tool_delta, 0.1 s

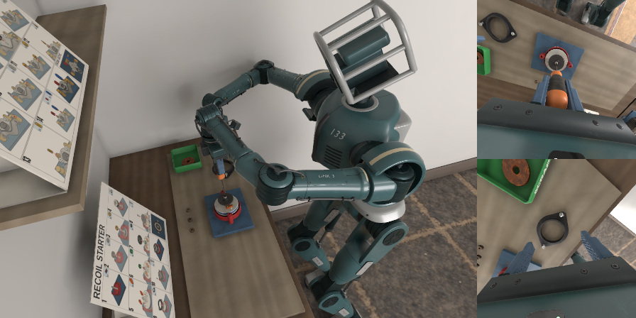R -169 907 1104, -1 100 0, 51 0 86, 92. L -139 778 834, 2 100 2, 34 1 -94, 29. Base. Camera 1030, -6 67 74, 100 10 0

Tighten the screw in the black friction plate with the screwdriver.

R500500500 L500499504499501533472
